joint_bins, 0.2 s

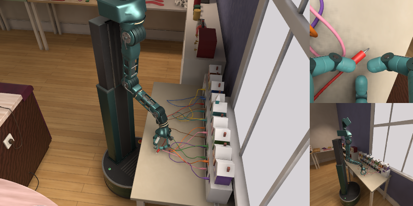R joints -1 -14 83 -10 -35 140, 337 -89 15, 6 -56 -83, -81 -52 28, 20, tips 0 -18 137, 16 9 136, -16 9 136. Torso joints 826. Base. Camera 939 -867 1309, -47 57 -67, 77 64 2

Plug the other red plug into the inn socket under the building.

127 131 121 127 131 130 36 128 128 128 128 128 128 128 128 128 128 128 128 128
